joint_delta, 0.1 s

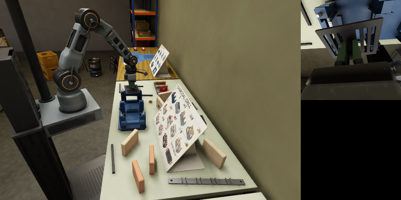R joints -5 24 118 0 38 26, 454 37 185, 0 0 -100, -36 -93 0, 12. Torso joints 579. Base. Camera -24 -881 682, 49 71 -51, 83 -56 2

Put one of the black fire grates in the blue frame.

R517508524501467531488 B500500500
